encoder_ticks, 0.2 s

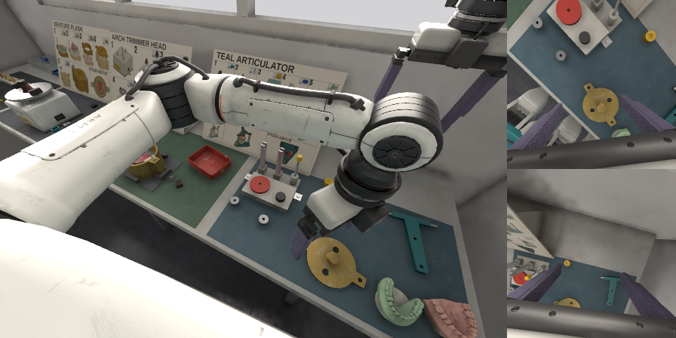R joints 110 14 -99 45 -73 100 -149, 600 -161 227, 0 0 -100, 0 -100 0, 128. L joints 89 5 -84 103 91 -96 148, 334 -50 92, 0 1 -100, 75 -66 -1, 124. Torso joints 300. Base. Camera 143 28 467, 62 24 -75, 36 -93 0
3297,2208,919,2564,1214,3191,357,128,3061,2100,1088,3224,3080,955,3729,124,300,0,0,2048

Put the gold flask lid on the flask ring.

3297,2207,919,2563,1214,3191,357,128,3044,2034,1069,3169,3047,979,3712,124,300,0,0,2048
